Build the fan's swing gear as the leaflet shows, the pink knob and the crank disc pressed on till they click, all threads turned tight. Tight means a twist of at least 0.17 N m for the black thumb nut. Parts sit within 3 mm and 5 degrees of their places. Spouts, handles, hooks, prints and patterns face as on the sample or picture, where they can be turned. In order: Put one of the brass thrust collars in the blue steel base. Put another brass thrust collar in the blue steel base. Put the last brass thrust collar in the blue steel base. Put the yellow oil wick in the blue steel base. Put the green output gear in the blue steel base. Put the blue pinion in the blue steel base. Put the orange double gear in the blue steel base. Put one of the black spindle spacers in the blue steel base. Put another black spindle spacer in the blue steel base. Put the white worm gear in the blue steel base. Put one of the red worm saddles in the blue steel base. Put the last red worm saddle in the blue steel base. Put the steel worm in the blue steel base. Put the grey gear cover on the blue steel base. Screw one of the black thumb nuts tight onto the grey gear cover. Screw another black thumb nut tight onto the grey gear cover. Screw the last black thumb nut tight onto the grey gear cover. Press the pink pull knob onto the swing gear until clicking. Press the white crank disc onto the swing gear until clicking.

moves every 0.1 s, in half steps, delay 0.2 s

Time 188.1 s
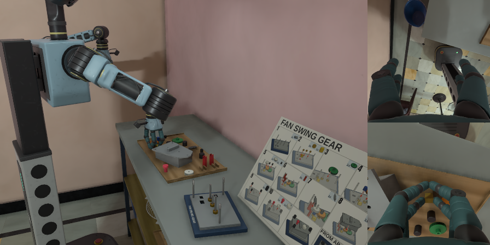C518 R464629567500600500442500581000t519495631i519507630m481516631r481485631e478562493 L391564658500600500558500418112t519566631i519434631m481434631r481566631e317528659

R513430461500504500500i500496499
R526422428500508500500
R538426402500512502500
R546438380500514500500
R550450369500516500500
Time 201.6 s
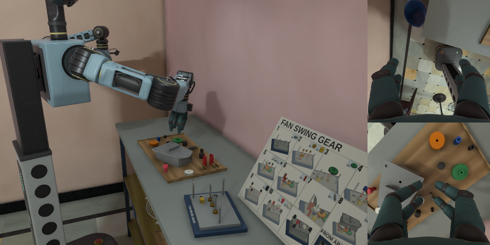C518 R490610569483598504531501595022t519481631i519519631m481519631r481481631e482553489 L391564658500600500558500418112t519566631i519434631m481434631r481566631e317528659

R480558619505516503500e481524613
R485558588504512501500
R489552555
R496536525
hold
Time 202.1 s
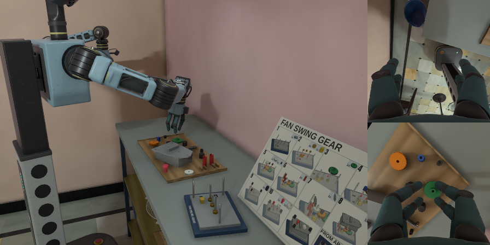C518 R486618592481598507541501591022t519481631i519519631m481519631r481481631e480558513 L391564659500600500558500418112t519566631i519434631m481434631r481566631e317528659

hold
hold
hold
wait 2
R499500496
R501500494
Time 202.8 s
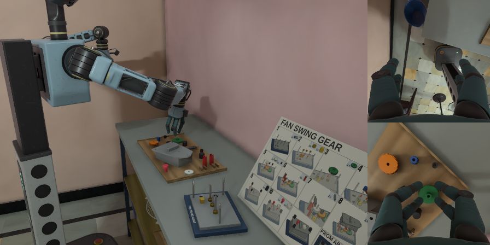C518 R485623596481598508542500591022t519481631i519519631m481519631r481481631e478560517 L391564659500600500558500418112t519566631i519434631m481434631r481566631e317528659

hold
hold
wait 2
R500510498
R500520498
R498530498
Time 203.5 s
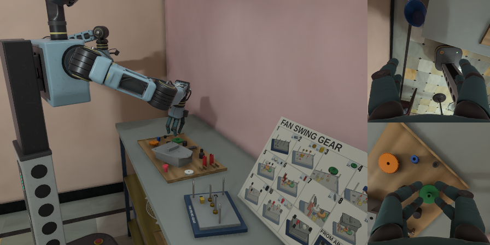C518 R486623595481598508542500591022t519481631i519519631m481519631r481481631e478560516 L391564658500600500558500418112t519566631i519434631m481434631r481566631e317528659

R498530498
R498524498
R499518496
hold
hold
